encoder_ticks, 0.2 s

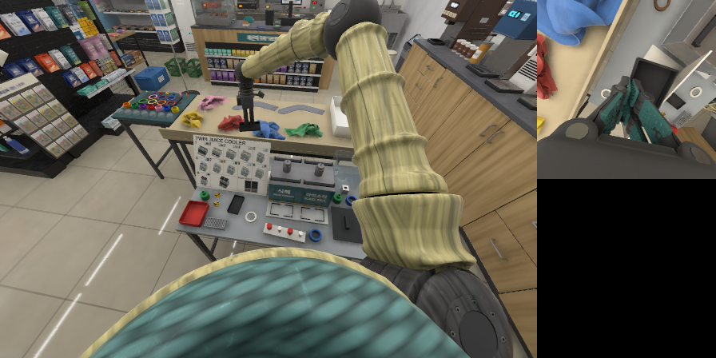R joints 117 19 31 69 -42 -61 127, 939 -228 321, 0 0 -100, -97 25 0, 2. Torso joints 727. Base. Head -21 50. Camera 123 -28 851, 60 -23 -77, -35 -94 0
3384,2265,2405,2829,1567,1349,3496,2,727,0,0,2048,1812,2621

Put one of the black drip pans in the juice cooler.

3428,2289,2421,2885,1540,1331,3419,0,726,0,0,2048,1813,2621
